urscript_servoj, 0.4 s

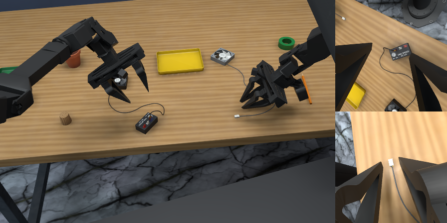R joints 25 17 121 68 35 70, 399 -196 850, 13 64 -76, 98 -21 -1, 24. L joints 34 35 65 29 80 28, 436 95 944, -24 -41 -88, -3 91 -42, 54. Camera -244 165 1567, 68 -15 -72, -27 -96 -5
servoj([0.4303, 0.2980, 2.1203, 1.1900, 0.6047, 1.2297]) # right
rq_move(163) # right
servoj([0.6011, 0.6044, 1.1333, 0.5044, 1.3915, 0.4830]) # left
rq_move(46) # left

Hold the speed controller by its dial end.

servoj([0.6975, 0.8152, 0.7969, 0.2478, 1.5410, 0.1808]) # left
